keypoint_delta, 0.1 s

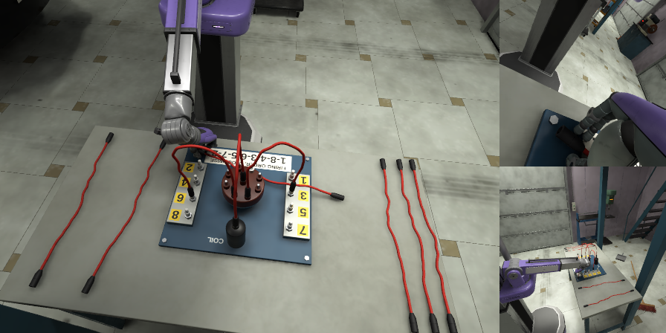R -148 808 628, 0 100 -6, 44 5 89, 26, tips 15 27 122, 24 68 123, 6 68 123, -8 31 78, -18 32 70. Base. Camera 823, 2 82 57, 100 -2 0

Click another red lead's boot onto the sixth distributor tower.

R500503500502500507495499492t500504500i500495500m500496500r500500500l500500500 B500500500
